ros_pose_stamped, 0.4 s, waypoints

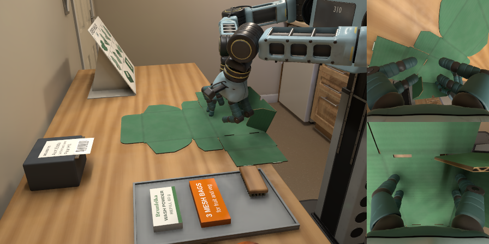R 437 -18 895, 0 0 -100, -100 1 0, 105, tips 19 -62 131, 19 60 132, -19 60 132, -19 -62 131. L 525 208 983, 10 -36 -93, 51 -78 36, 33, tips 18 25 109, 19 -25 110, -19 -26 110, -19 25 110. Base. Camera 738 911 1322, -14 -89 -44, -99 16 -2
right_pose: {position: {x: 0.4368, y: -0.0181, z: 0.8953}, orientation: {x: 0.704, y: -0.710, z: 0.000, w: 0.002}}
right_gripper: {position: 0.1054}
right_thumb: {thumb_x: 0.0188, thumb_y: -0.0615, thumb_z: 0.1313}
right_index: {index_x: 0.0186, index_y: 0.0600, index_z: 0.1319}
right_middle: {middle_x: -0.0186, middle_y: 0.0603, middle_z: 0.1316}
right_ring: {ring_x: -0.0186, ring_y: -0.0616, ring_z: 0.1312}
left_pose: {position: {x: 0.5246, y: 0.2075, z: 0.9834}, orientation: {x: 0.944, y: 0.269, z: -0.001, w: 0.193}}
left_gripper: {position: 0.0333}
left_thumb: {thumb_x: 0.0183, thumb_y: 0.0248, thumb_z: 0.1090}
left_index: {index_x: 0.0186, index_y: -0.0247, index_z: 0.1098}
left_middle: {middle_x: -0.0186, middle_y: -0.0255, middle_z: 0.1098}
left_ring: {ring_x: -0.0186, ring_y: 0.0248, ring_z: 0.1098}
base: {forward: 0.0000, left: 0.0000, turn_left: 0.000}

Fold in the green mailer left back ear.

right_pose: {position: {x: 0.4334, y: -0.0188, z: 0.8859}, orientation: {x: 0.705, y: -0.710, z: 0.000, w: 0.001}}
right_gripper: {position: 0.0868}
right_thumb: {thumb_x: 0.0188, thumb_y: -0.0545, thumb_z: 0.1333}
right_index: {index_x: 0.0186, index_y: 0.0515, index_z: 0.1339}
right_middle: {middle_x: -0.0186, middle_y: 0.0507, middle_z: 0.1336}
right_ring: {ring_x: -0.0186, ring_y: -0.0506, ring_z: 0.1342}
left_pose: {position: {x: 0.5401, y: 0.2136, z: 0.9505}, orientation: {x: 0.963, y: 0.114, z: 0.002, w: 0.244}}
left_gripper: {position: 0.0332}
left_thumb: {thumb_x: 0.0183, thumb_y: 0.0250, thumb_z: 0.1089}
left_index: {index_x: 0.0186, index_y: -0.0252, index_z: 0.1099}
left_middle: {middle_x: -0.0186, middle_y: -0.0265, middle_z: 0.1095}
left_ring: {ring_x: -0.0186, ring_y: 0.0252, ring_z: 0.1099}
base: {forward: 0.0000, left: 0.0002, turn_left: 0.000}
